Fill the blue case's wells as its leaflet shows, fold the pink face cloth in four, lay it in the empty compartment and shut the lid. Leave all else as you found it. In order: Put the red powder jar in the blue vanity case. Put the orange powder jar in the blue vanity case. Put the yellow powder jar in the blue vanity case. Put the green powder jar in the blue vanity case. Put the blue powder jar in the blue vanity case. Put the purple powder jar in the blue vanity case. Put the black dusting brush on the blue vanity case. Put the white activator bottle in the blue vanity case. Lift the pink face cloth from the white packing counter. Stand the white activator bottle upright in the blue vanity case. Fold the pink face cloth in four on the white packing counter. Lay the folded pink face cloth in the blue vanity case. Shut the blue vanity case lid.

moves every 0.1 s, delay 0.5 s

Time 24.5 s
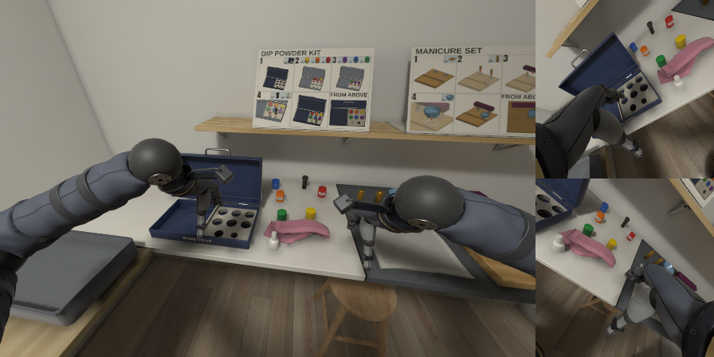C529 R555586329500600500512500599096t515488623i521606624m504606625r487607622l472604602e624560274 L465577343500600500487500401096t515512623i521394624m504394625r487393622l472396602e389561299 E507529

hold
B501500504
B504500515
B508500530
L498501501 B511500544
R498500502 B514501556
R498500501 L498500500 B516501565
B518501570
R499500500 B519501572
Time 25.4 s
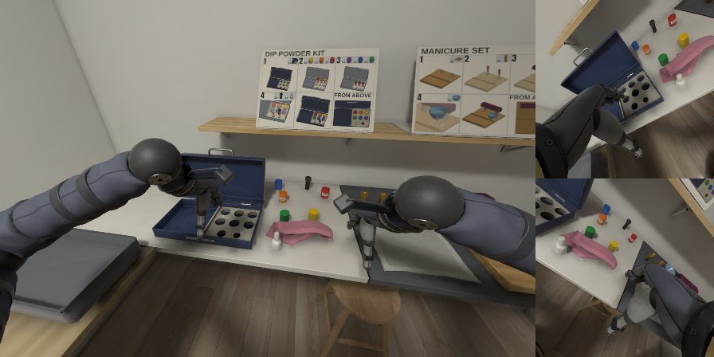C529 R555586329500600500512500599096t515488623i521606624m504606625r487607622l472604602e624560275 L465577343500600500487500401096t515512623i521394624m504394625r487393622l472396602e389561300 E507529

B519501573
B517501570
B516501563
B514501553
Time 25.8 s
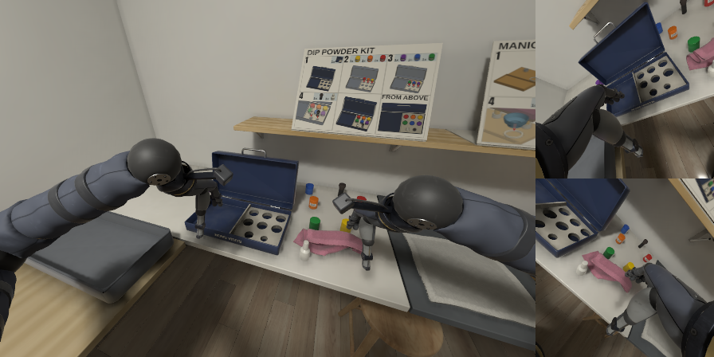C529 R555586329500600500512500599096t515488623i521606624m504606625r487607622l472604602e625560270 L464577343500600500487500401096t515512623i521394624m504394625r487393622l472396602e391561301 E507529

B510501541
R502500499 B506501527
B503500512
L502499499
